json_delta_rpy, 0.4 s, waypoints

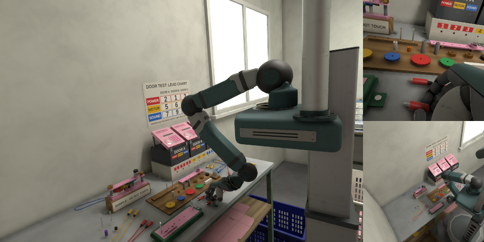R 323 44 -4, 29 44 -85, 84 -54 1, 3, tips 19 33 106, 19 59 107, 6 43 74. Camera -76 733 527, 58 -79 -18, -81 -57 -10

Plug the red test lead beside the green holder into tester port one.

{"arm": {"position": {"x": 1.6, "y": 1.2, "z": -4.0}, "rotation": {"roll": 0.1, "pitch": 0.2, "yaw": 0.7}, "grip": 0.00, "thumb": {"thumb_x": -0.8, "thumb_y": 2.6, "thumb_z": -1.1}, "index": {"index_x": 0.3, "index_y": -2.4, "index_z": -1.2}, "middle": {"middle_x": 0.0, "middle_y": 0.0, "middle_z": -3.0}}}
